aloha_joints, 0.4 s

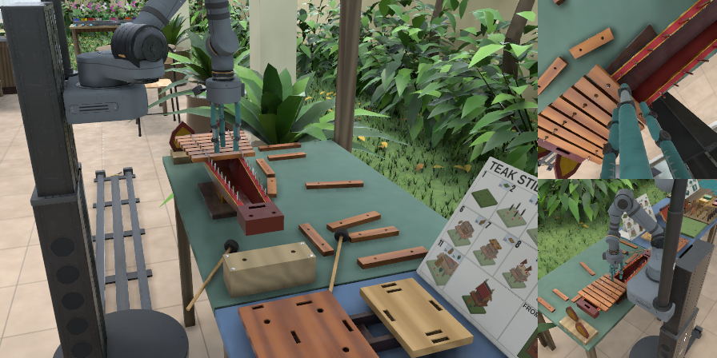R joints 56 -86 36 136 0 10 26, 374 4 159, -1 0 -100, 0 -100 0, 50. Torso joints 852. Base. Camera 82 -1355 614, 28 88 -38, 95 -30 0
[0.979, -1.508, 0.633, 2.371, -0.007, 0.166, 0.455, 0.39, 0.852, 0.000, 0.000, 0.000]

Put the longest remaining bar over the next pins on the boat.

[0.879, -1.238, 0.672, 2.118, -0.108, 0.413, 0.305, 0.44, 0.852, 0.000, 0.000, 0.000]
